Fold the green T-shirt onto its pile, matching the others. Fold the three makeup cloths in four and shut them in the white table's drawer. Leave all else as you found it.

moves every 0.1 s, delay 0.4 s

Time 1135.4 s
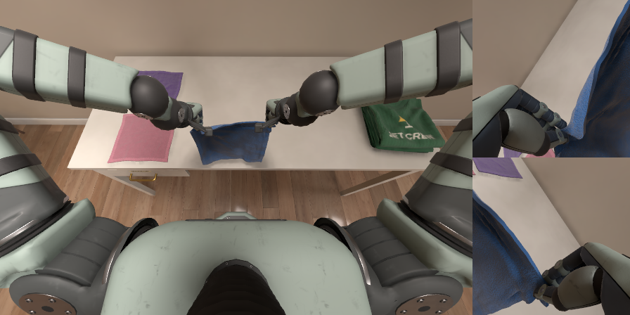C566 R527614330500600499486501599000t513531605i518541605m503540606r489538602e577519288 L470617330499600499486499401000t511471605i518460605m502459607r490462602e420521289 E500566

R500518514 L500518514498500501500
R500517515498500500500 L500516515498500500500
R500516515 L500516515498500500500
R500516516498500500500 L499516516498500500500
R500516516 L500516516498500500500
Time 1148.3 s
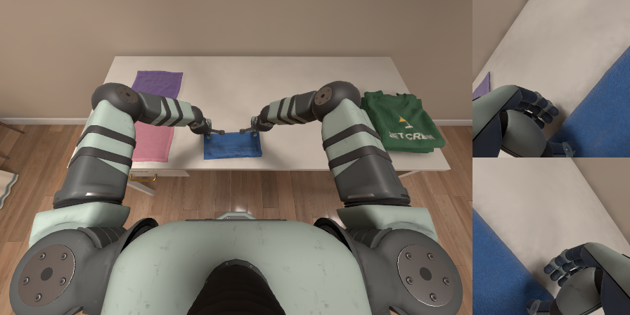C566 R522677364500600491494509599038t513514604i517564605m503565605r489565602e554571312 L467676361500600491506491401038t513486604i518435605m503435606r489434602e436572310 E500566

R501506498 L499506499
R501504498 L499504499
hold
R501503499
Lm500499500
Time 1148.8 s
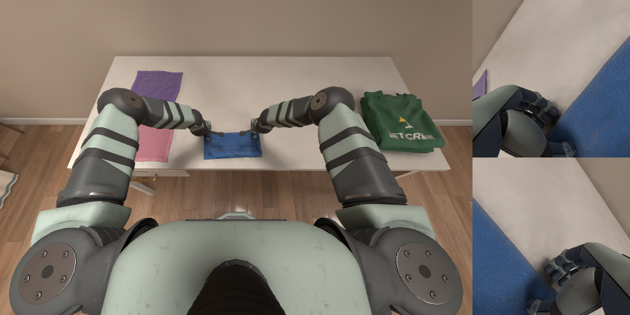C566 R523682364500600491494509599038t513514604i517564605m503565605r489565602e553575311 L467681361500600491506491401038t513486604i518436605m503436605r489434602e437575310 E500566

Ri500501501 Lt499500501
Rt500502501i500499501m500499501r500498500 Lt499498501i500501501m500502500r500502500
R501503497t500505500i500496500m500496500r500495500 L499503497t500495500i500504500m500505500r500505500
R501503496i500495500 L500503496t500494500i500505500
R501503495t500505500i500494500m500495500r500495500 L500504495t500494500i500506500m500505500r500505500
R501503495t500505500i500495500m500496500r500495500 L500504494t500494500m500505500r500505500
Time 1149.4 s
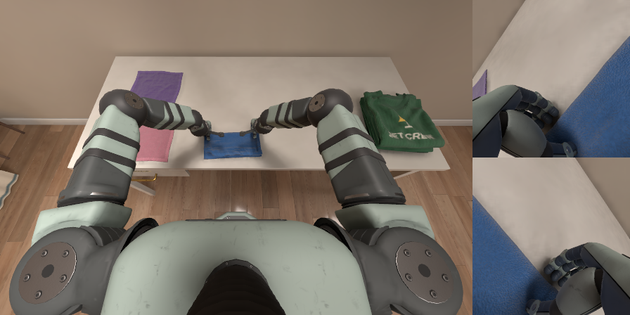C566 R523682365500600492494508599038t513514604i517563605m503565605r489565602e553575312 L466681362501600492506492401037t513486605i518437605m503436605r489435602e437575311 E500566

R501503495i500494500m500496500r500495500 L499503494t500494500i500505500m500505500r500505500
R501503496t500504500i500494500m500495500r500495500 L499504494t500494500i500506500m500505500r500505500
R501503496t500504500i500494500m500495500r500495500 L499504495t500494500i500506500m500505500r500505500
R501503496t500504500i500494500m500495500r500495500 L499503495t500494500i500506500m500505500r500505500
R501503495t500504500i500493499m500495500r500495500 L499503495t500494500i500507500m500505500r500505500
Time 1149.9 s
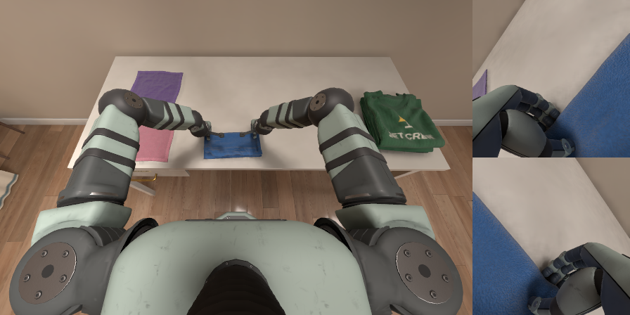C566 R523682363500600492494508599026t513519604i517557606m503558605r489557602e553575312 L467681361500600492506492401025t513481605i517441606m503444605r489443602e437575311 E500566

R501503495t500505500i500493499m500495500r500495500e503505500 L499504496t500494500i500507500m500505500r500505500
R501503496t500504500i500493499m500495500r500495500 L499504496t500494500i500507500m500506500r500505500
R501503496t500504500m500495500r500495500 L499504496t500498499i500508499m500506499r500505500
Rt500504500i500495500m500495500r500495500 L499504497i500508498m500506499r500505500
Rt500504500i500495500m500495500r500494500 Li500508498m500506499r500505500
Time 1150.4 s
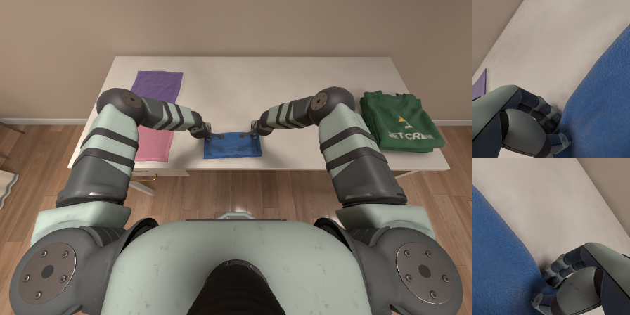C566 R523682362500600492494508599014t513523604i517549605m503551605r489550602e554574312 L467681360500600491506491401011t513474605i518450606m503451606r489450602e436574311 E500566

Rt500501500i500495499m500494500r500494500 Li500507498m500506500r500505500
R501504497i500493498m500494500r500494500 Lm500506500r500506500
R501504497m501493499 Lt500492498i499505498m500502498
Rt500510498m501497498 Lt502479493i498512495m501505496
Rt502523492i498489495m501494496 Lt503468486i497519491m501508494
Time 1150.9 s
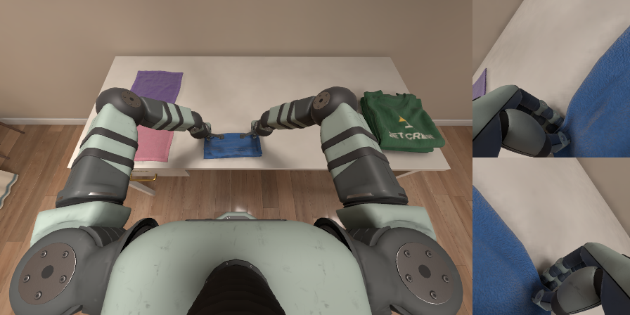C566 R523681362500600492494508599006t513525605i518544606m503544606r489542603e554574312 L467680359500600491506491401005t513474604i518456606m503458606r489457602e436574311 E500566

Rt503534485i497483491m501491494 Lt504466483i498521489m501510494
Rt504535483i498481490m501489494
Lm502510495
Lm499511494
Rt504534482i497480489 Lm499511494
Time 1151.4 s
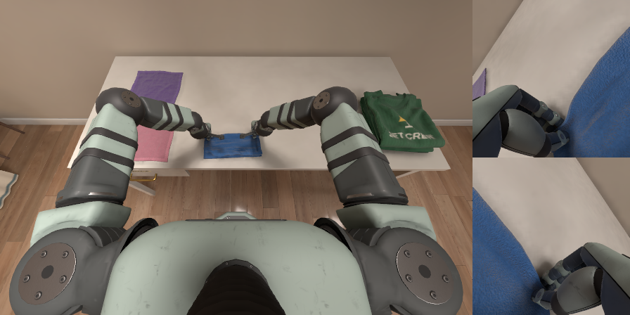C566 R523681362500600492494508599001t513528604i515541605m503542606r489538603e554574312 L467680359500600491506491401000t513471604i518457606m502459605r489462602e436574311 E500566

Li498522489
Rm502489494
Lt504468484m501511494
R500502499 L498502498m501511494
R500496498 L498496498t504467483
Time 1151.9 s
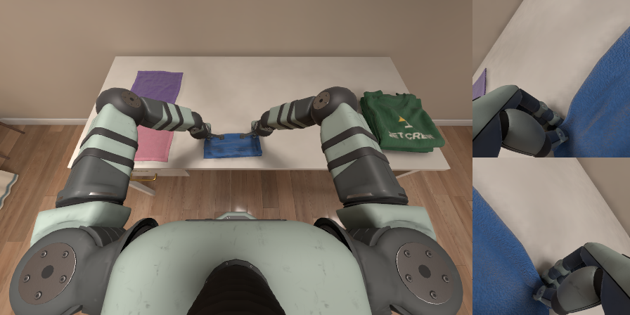C566 R523681362500600492494508599000t514529604i518541605m503541606r489538603e554574312 L467681359500600491506491401000t513470604i518457606m503459605r489462602e436574311 E500566

R501489497 L499489497m501512494
R501479495 L499479494i497522488
R501471492 L500470491501500500500
R501468488502500500500 L501468489502500500500e488479497
R501469486503500500500 L500470487503500500500e489480497
R501472485503500500500 L500472486503500500500m501512493e491478496
